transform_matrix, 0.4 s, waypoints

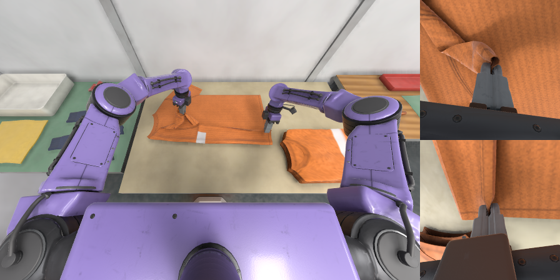R 527 -314 843, -33 0 -94, 94 0 -33, 4. L 631 155 876, -4 14 -99, 88 -47 -10, 3. Base. Head 0 62. Camera 115 0 1500, 47 0 -88, 0 -100 0
right matrix: -0.002 0.944 -0.329 0.527 1.000 0.003 0.002 -0.314 0.002 -0.329 -0.944 0.843; gripper: 0.004
left matrix: 0.474 0.879 -0.044 0.631 0.875 -0.465 0.135 0.155 0.099 -0.103 -0.990 0.876; gripper: 0.003
base: 0.000 0.000 0.000
head: 0.001 1.083

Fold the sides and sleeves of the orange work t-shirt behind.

right matrix: -0.002 0.941 -0.339 0.528 1.000 0.003 0.002 -0.314 0.002 -0.339 -0.941 0.841; gripper: 0.000
left matrix: 0.484 0.874 -0.041 0.633 0.871 -0.476 0.119 0.155 0.085 -0.094 -0.992 0.871; gripper: 0.000
head: -0.001 1.082
